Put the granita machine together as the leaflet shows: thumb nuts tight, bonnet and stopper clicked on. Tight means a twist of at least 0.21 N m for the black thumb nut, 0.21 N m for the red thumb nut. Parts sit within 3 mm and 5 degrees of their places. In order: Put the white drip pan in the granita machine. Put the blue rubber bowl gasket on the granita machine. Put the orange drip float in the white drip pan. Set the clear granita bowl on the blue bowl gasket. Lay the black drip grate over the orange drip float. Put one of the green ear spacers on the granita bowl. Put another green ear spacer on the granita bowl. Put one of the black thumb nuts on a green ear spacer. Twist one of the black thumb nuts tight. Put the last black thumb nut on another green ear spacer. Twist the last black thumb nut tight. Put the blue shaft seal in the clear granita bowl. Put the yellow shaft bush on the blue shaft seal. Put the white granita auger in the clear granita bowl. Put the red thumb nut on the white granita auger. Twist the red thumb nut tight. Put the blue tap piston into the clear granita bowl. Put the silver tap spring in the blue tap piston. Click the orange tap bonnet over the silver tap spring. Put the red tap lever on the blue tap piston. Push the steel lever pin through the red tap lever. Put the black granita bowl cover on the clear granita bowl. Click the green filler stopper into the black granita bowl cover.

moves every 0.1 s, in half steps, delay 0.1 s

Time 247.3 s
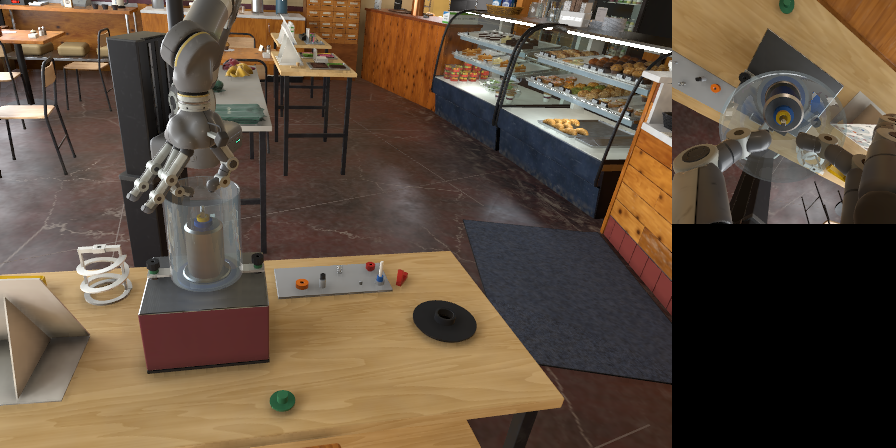C528 R436606478500600499425499434029t500472658i530622660m500525660r470625657e427524577

R500472500
R500482500i500503497
hold
R500500500
hold
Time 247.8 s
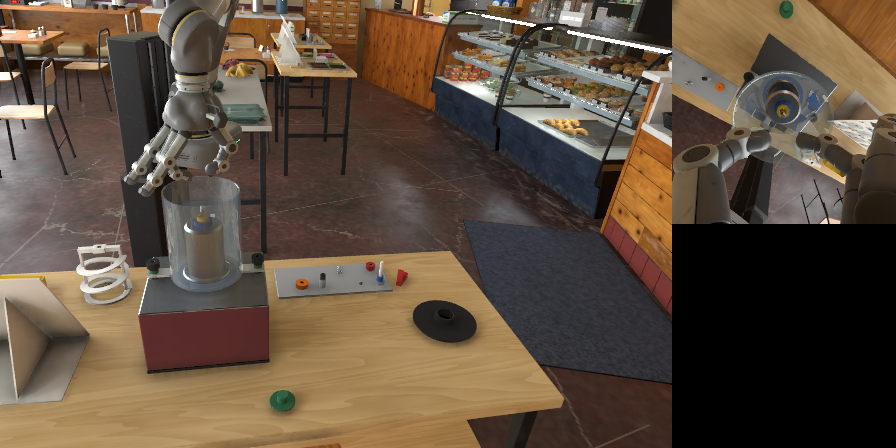C528 R436599478500600499425499434029t500472658i530621660m500525660r470625657e426523577

Ri500503497
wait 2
Rt500498503i500503497m500503503
Rt500485513m500516513
Rt500462521i500503497m500540520
Rt500448516i500503497m500550515
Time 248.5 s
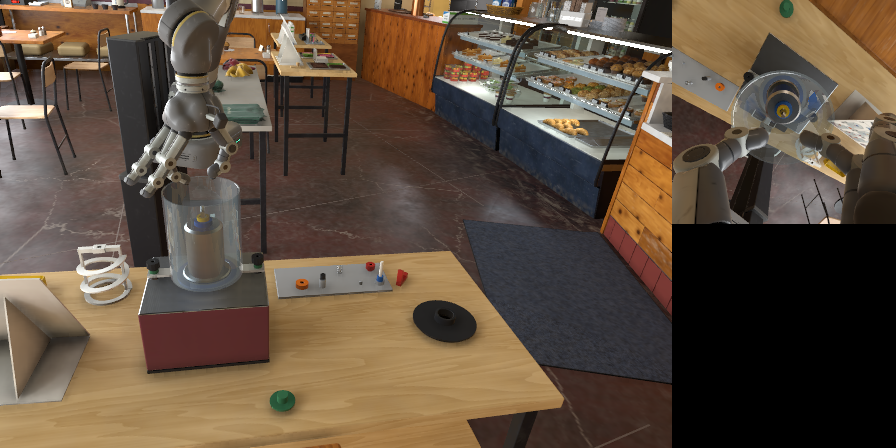C528 R436599478500600499425499434048t500464667i530619662m500536670r470625657e426523577

Rt500454506i500506495m500542505
Rm500527497
Rt500485496i500505496
Ri500503497m500506498
hold
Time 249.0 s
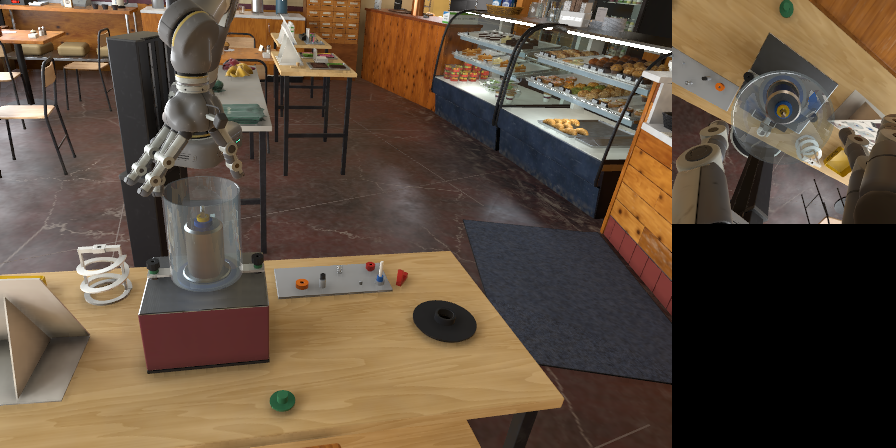C528 R436599478500600499425499434152t500410677i530623658m500589678r470625657e426523577

R499496508500502500500t500506499m500491500
R497488520500506500500t500511499m500487500
R489484541500514500500t500510499m500488500
R477484566500526500500t500509499m500489499
R464494581500536500500t500508500m500488500
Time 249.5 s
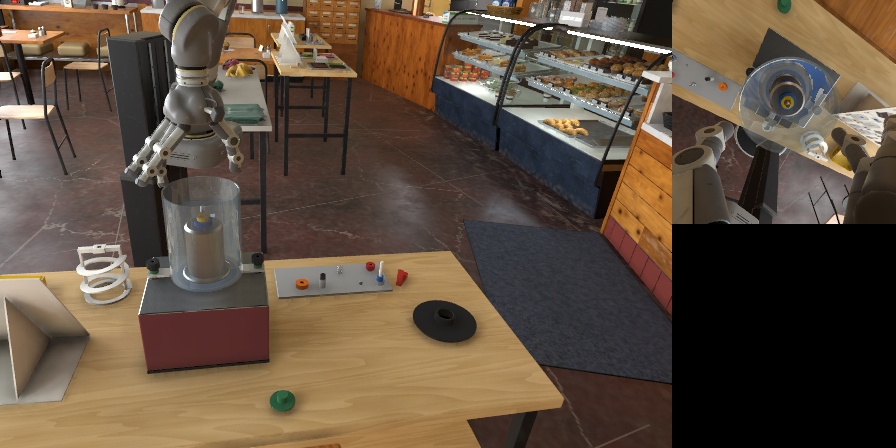C528 R434597485500600499420499440133t500420676i530625657m500576678r470625657e425520582

R450510589501544502500t500507500m500488500
R440528586501552502500t500507500m500487500
R436544577501560502500t500507500m500488500
R431554568503564500500t500508500m500488500
R428562558503566500500t500509499m500488500
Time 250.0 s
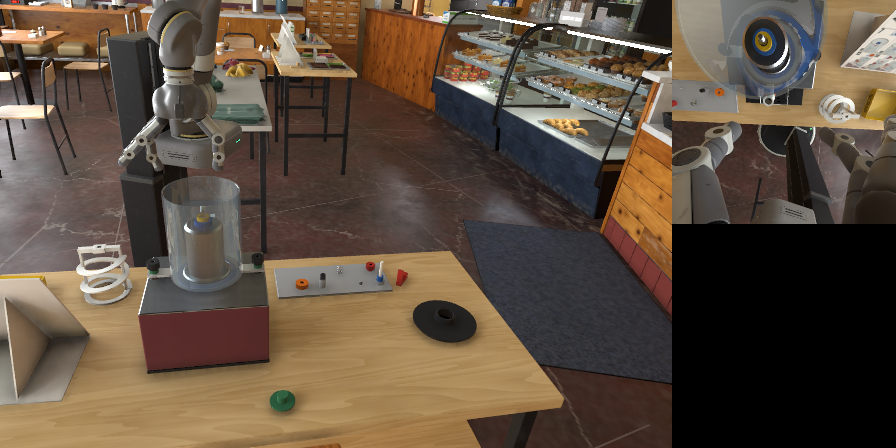C528 R419604508499600499401499486103t500430676i530625657m500556678r470625657e415508602

R425566547501566502500t500509500m500488500
R424568539501568502500t500510500m500488500
R424568529501568502500t500510500m500488500
R419570520501568502500t500510500m500488500
R416572509501566502500t500510500m500488500
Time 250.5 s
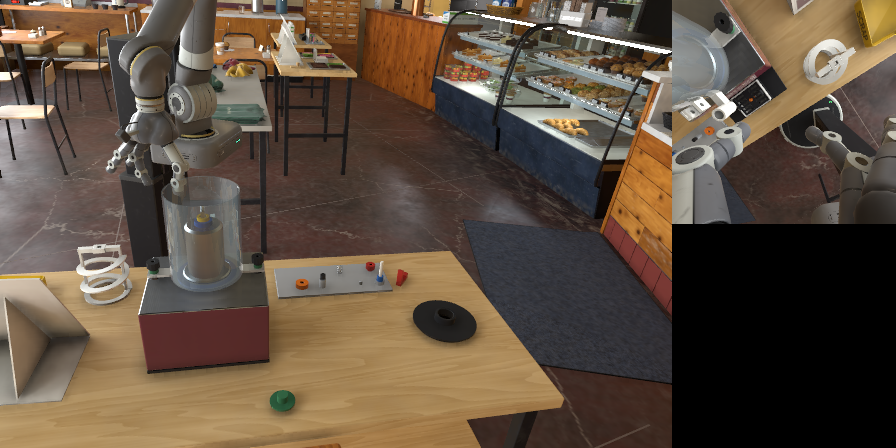C528 R398623519499600501413499550072t500443676i530625657m500538678r470625657e411506605

R414570500498564501500t500511500m500495500
R413568489498560501500t500512500m500495500
R411562480498556501500t500512500
R416556469498548501500t500512500m500498500
R426548463498540501500t500512500
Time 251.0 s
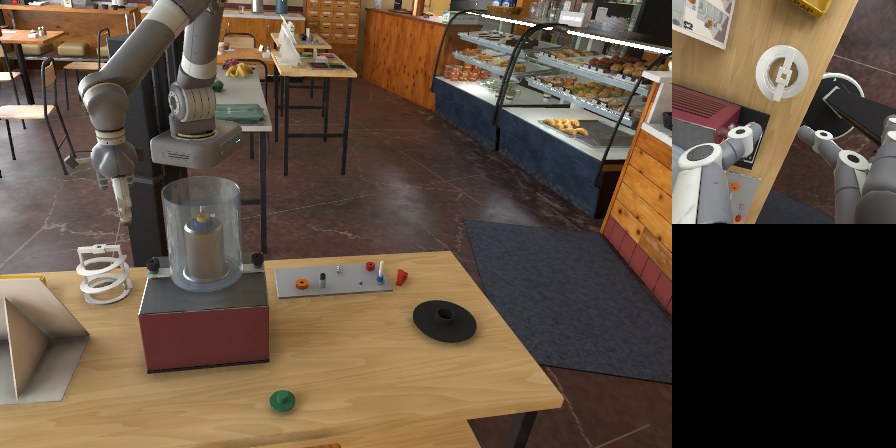C528 R373642517500600502457498590046t500459676i530625657m500528678r470625657e419515585

R440540465498530501500t500502499i500499501m500495499r500499500
R458536469498520501500t500503500i500500501m500499500r500500499e487536447
R477532480498512501500t500502500m500498500r500500499
R491526492t500506499i500497503m500495499r500498502
R500516497t500501500i500499500m500501500r500501500
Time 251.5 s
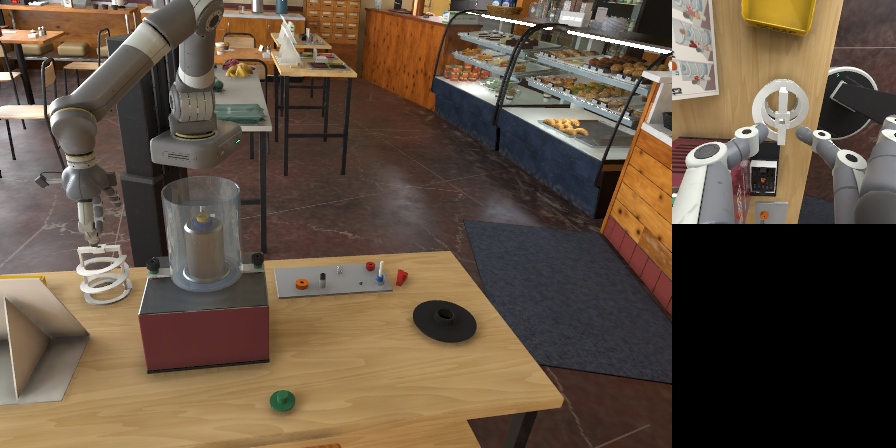C528 R361653509500600502478498598036t500467676i530624657m500526678r470624657e417527567

Rt500502500i500501499m500503500
Ri500503497m500504501r500501499
Ri500505496
hold
Ri500502498
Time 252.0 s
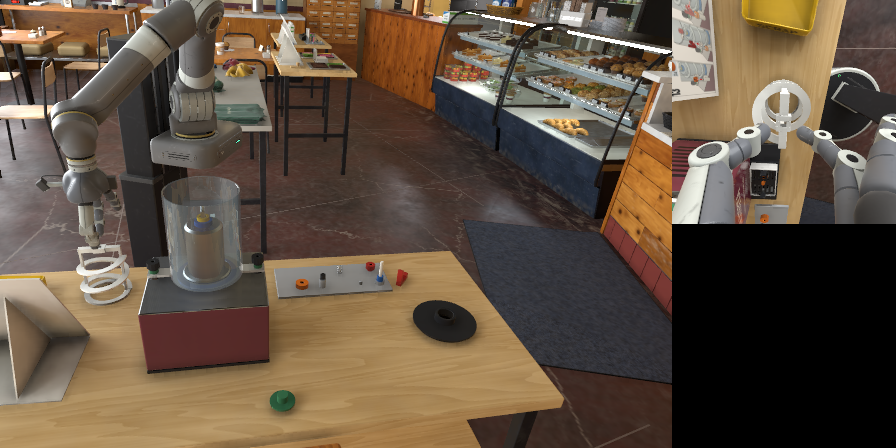C528 R361655509499600501477498597035t500470676i530624658m500528678r470624657e417528566

hold
hold
R500508500500498500500
R501518502
R500528503
R498530501
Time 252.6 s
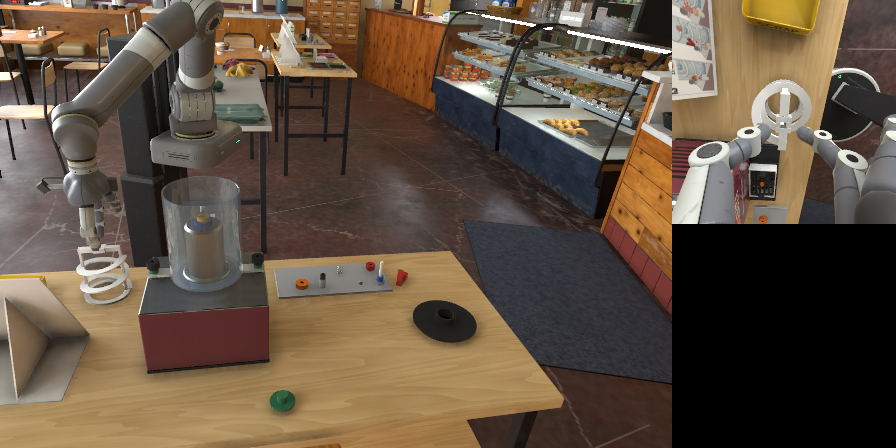C528 R361657509500600502476498597035t500470676i530625657m500528678r470624657e417529565

R500524500
R500514500
R500506500
hold
hold
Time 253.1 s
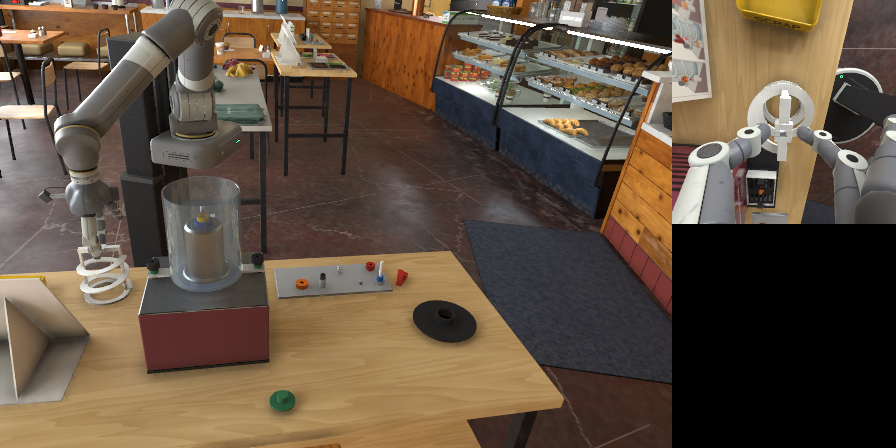C528 R361662509499600502477498597035t500470676i530625657m500528678r470624657e417532562

Rt500504500m500495500
Rt500512500m500488500
hold
Rt500503499i500499501m500495498r500499501
Rt500506497i500495505m500489495r500494505
Rt500511495i500493506m500481491r500493506
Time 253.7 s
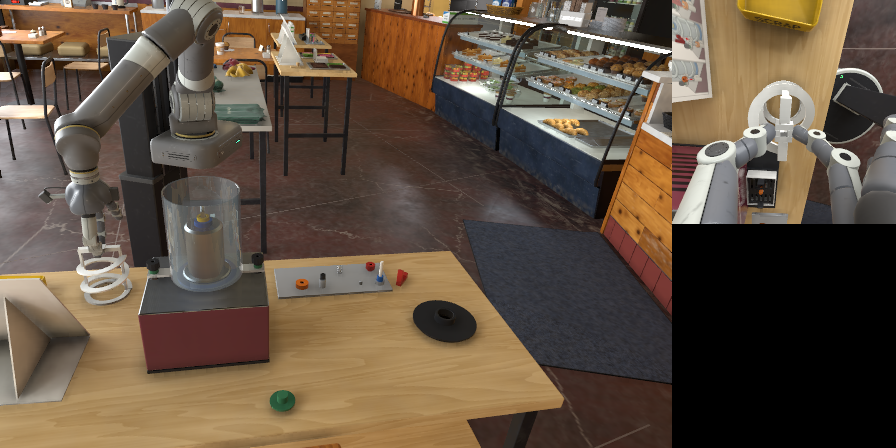C528 R361662509499600501477498597021t500477676i530624657m500521679r470624657e417532562

Rt500512495i500492506m500481492r500492506
Rt500513496i500491507m500481493r500492506
Ri500494504r500492506
Rt500512496i500497502r500492505
Rm500480492r500492505
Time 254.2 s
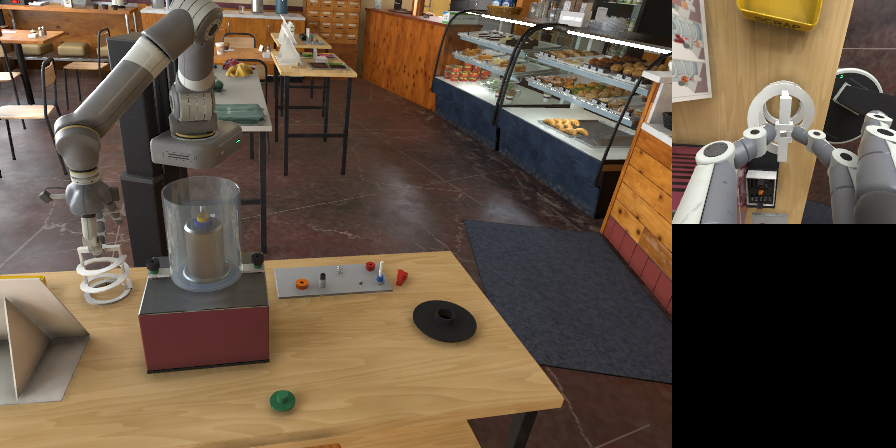C528 R361662509499600501477498597018t500478675i530609670m500519678r470613666e417532562

R500496500i500502499r500492505
R500482500500498500500r500492505
R500460500500494500500r500492504
R502432499500482500500
R506406495502466499500r500495502
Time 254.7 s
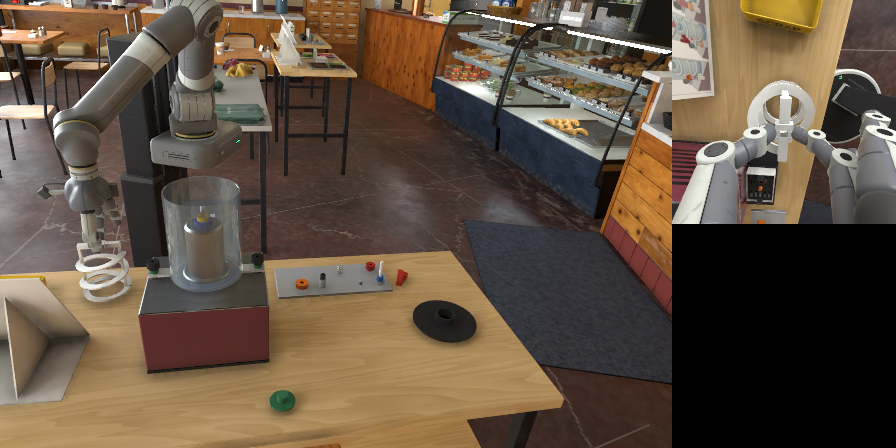C528 R361658509499600501474499597018t500478675i530608671m500519678r470600674e417529564

R511388489502452499500
R518382484500440500500
R523380480500430500500
R526382478503426500500
R530390474503424500500
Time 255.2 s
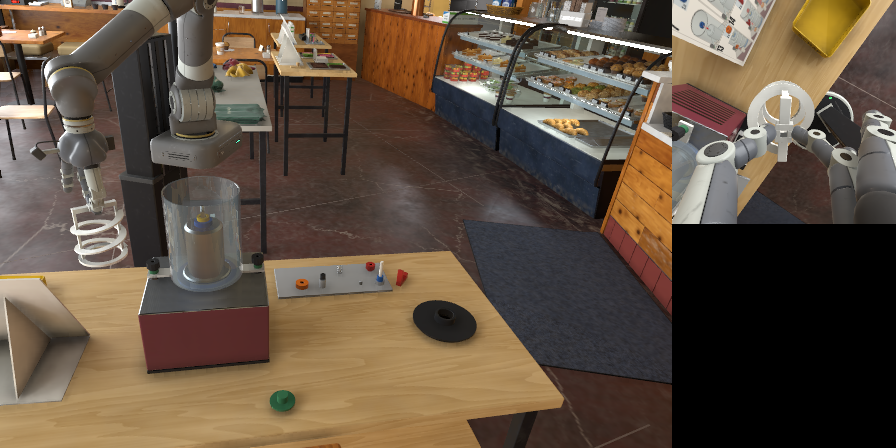C528 R365628506499600500431499573018t500478675i530608670m500519678r470596676e412516581

R536396472502422499500
R538402473502424499500
R539406472500424500500
R542412470500424500500
R545416470502424499500
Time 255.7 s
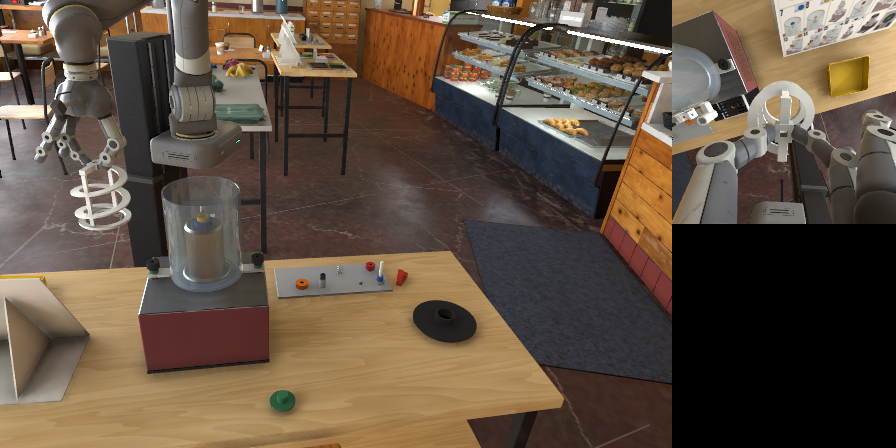C528 R374599498498600500400498507018t500478675i530608670m500519678r470596676e406510591

R550420469502424499500
R554422468502424499500
R561424468502424499500
R566428467500424500500
R573434467500424500500
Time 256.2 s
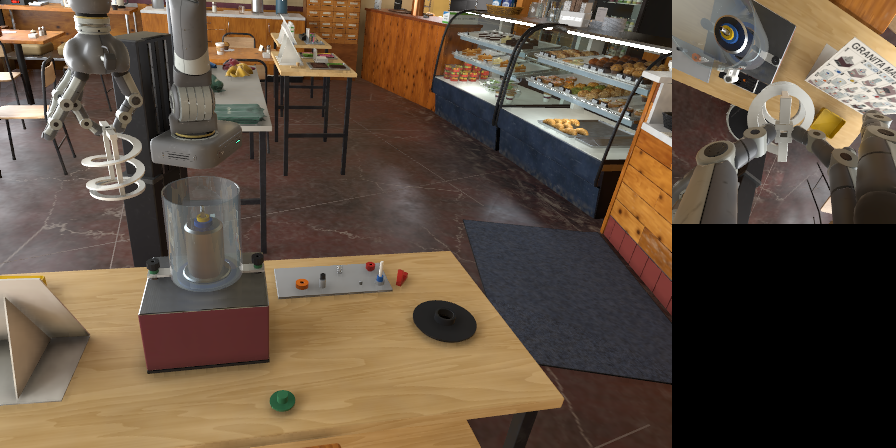C528 R389576490499600499422498438018t500478675i530608670m500519678r470596676e406511588

R581440468500426500500
R596448467500426500500
R607460468502428499500
R612482474502434499500
R609502481500442500500
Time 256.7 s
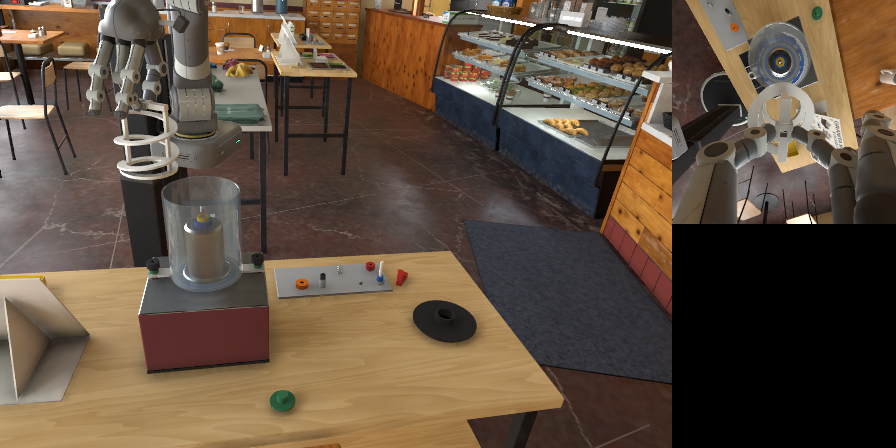C528 R414561480500600498483498401018t500478675i530608670m500519678r470596676e410518576

R592522492500454500500
R570540499500466500500
R538564501499482498500
R513584500499494498500
R501598502499498498500
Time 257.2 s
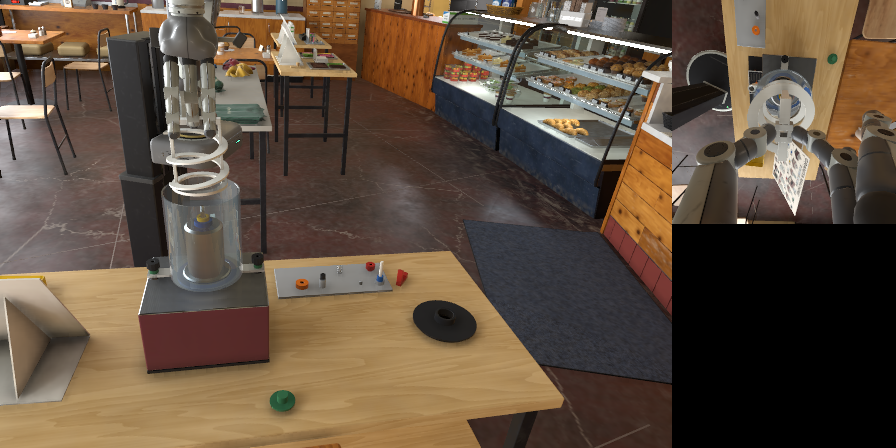C528 R436570477500600499523499403018t500478675i530608670m500519678r470596676e417522573

R498604501
R498602501
R498596501
R498582501
R498564501
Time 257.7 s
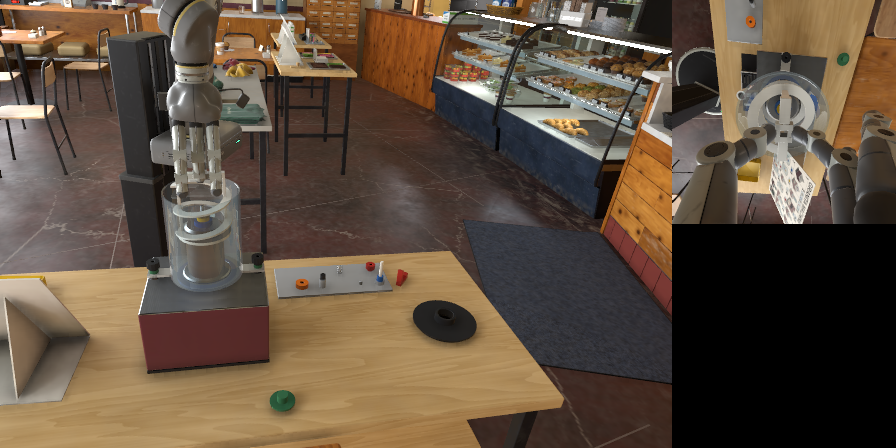C528 R436598478500600499524499403018t500478675i530608670m500519678r470596676e418521575

R498544501
R498530501
R498514501
hold
hold
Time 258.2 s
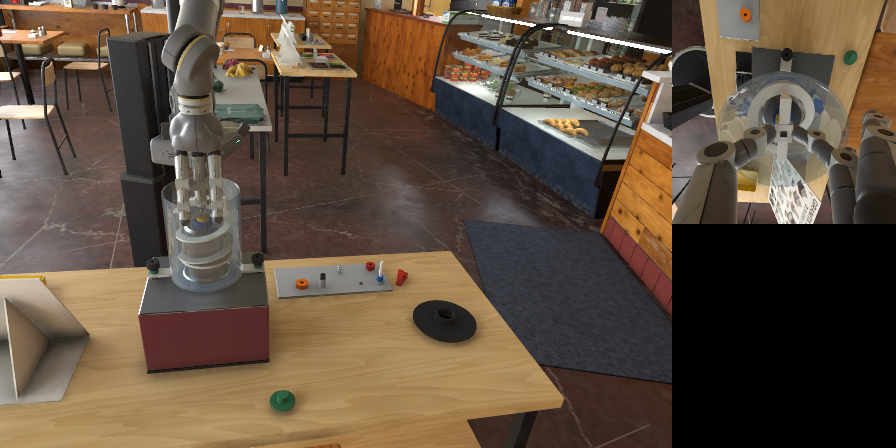C528 R436610478500600498524498403018t500478675i530608670m500519678r470596676e419522574

R500498500
hold
hold
hold
R500506500
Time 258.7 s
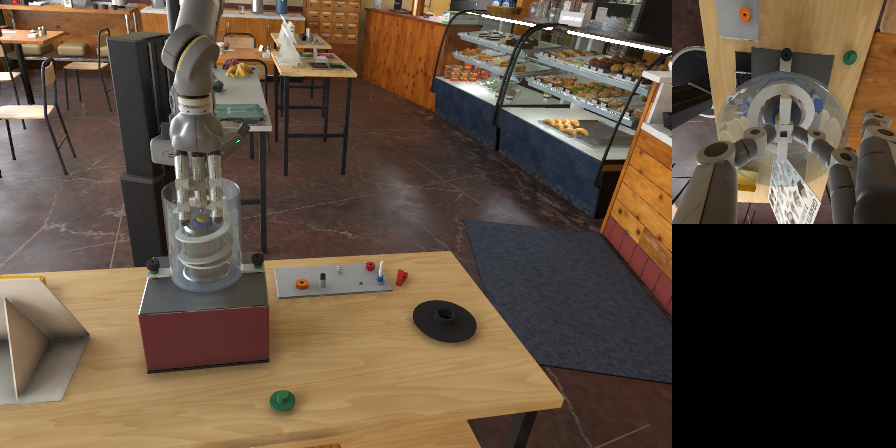C528 R436609478500600498523498403018t500478675i530608670m500519678r470596676e419522575

R500512500
R500518500
R500520500
R500518503
R500514503
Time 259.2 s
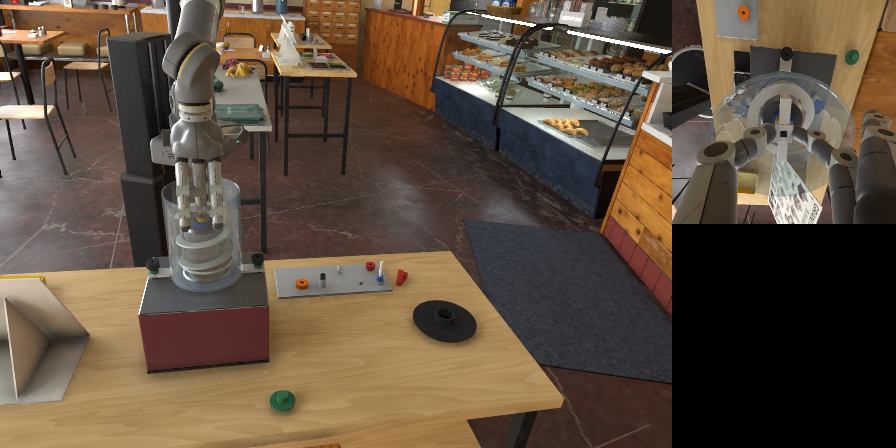C528 R436613477500600498523498403018t500478675i530608670m500519678r470596676e419523574

R500506500
hold
hold
hold
hold
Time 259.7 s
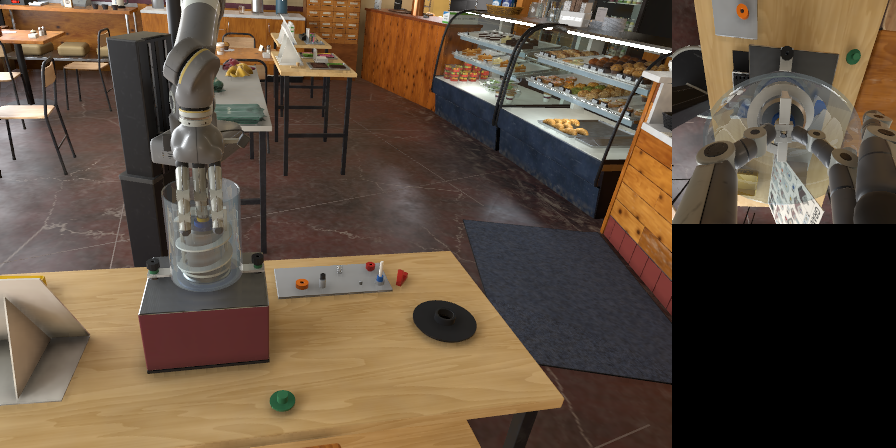C528 R436615478500600498523498403018t500478675i530608670m500519678r470596675e419523574

Rt500506498m500490497
Rt500500499m500499500r500500501
Rt500499500m500501500r500500501
Rt500498500m500502500r500499500
Rt500497500m500503499
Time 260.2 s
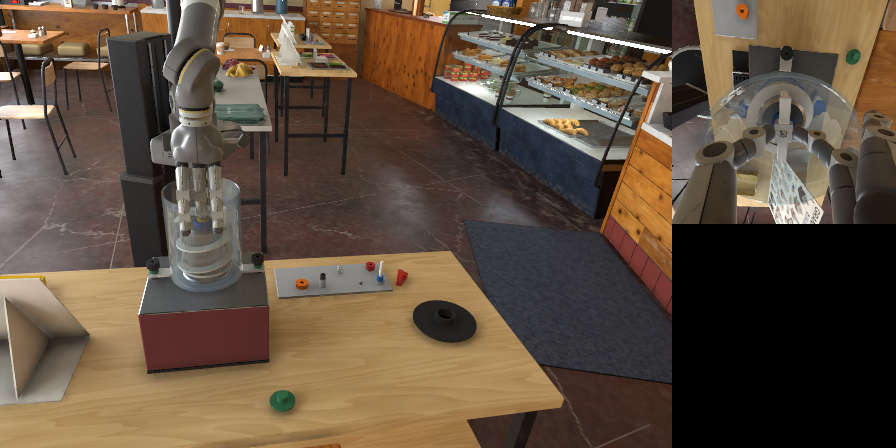C528 R436615478500600498523498403022t500476675i530608670m500521678r470599675e419523574

Rt500497500m500503500
Rt500498500
hold
R500496500m500501500
R500486500
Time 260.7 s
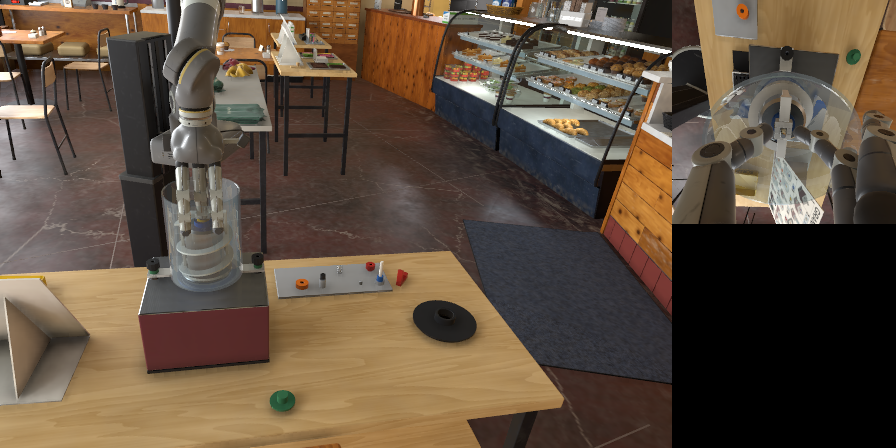C528 R436615478500600498523498403028t500473676i530608670m500524678r470597675e419523574

R500470500
R500454500i500507495m500501500r500511494
R500448503t500499500i500511491r500519489
R500454500i500511491m500501500r500517490
R500466500i500509492m500501500r500513492
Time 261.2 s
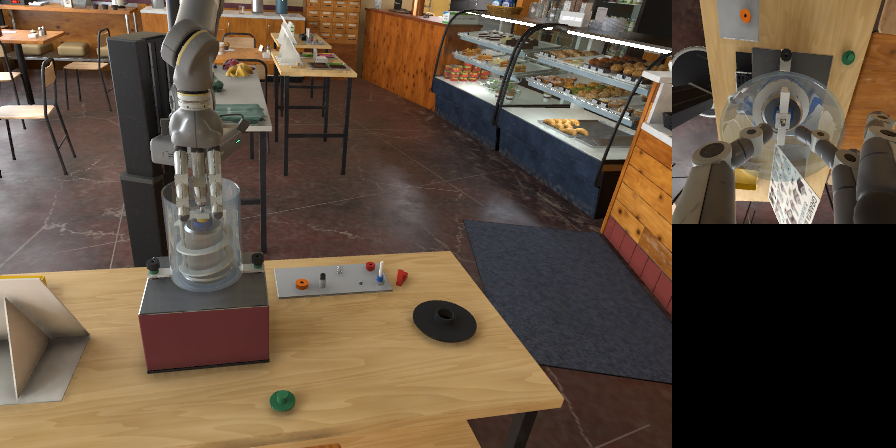C528 R436606478500600498523498403029t500473676i530614666m500525678r470606670e418521575

R500478500r500510493
R500488500r500508494
Ri500507494
Ri500507494
R500500500i500507494r500502498
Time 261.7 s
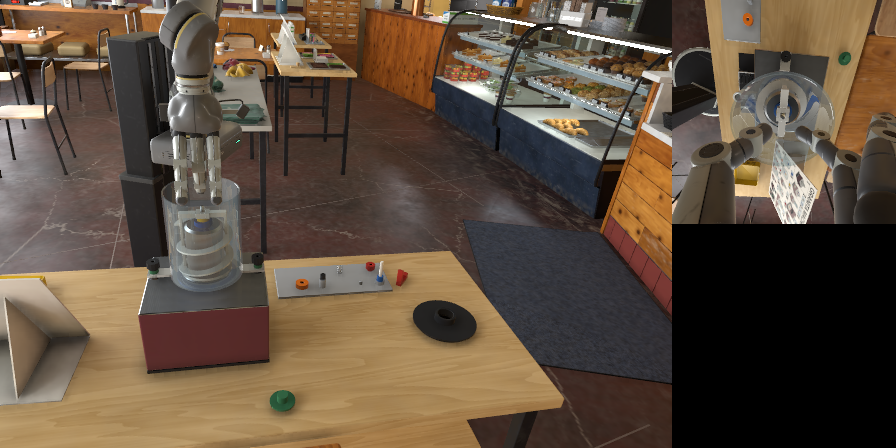C528 R436600478500600498523498403030t500472676i530618663m500526678r470623659e418521576

hold
Ri500505496r500503497
hold
Ri500501499
hold
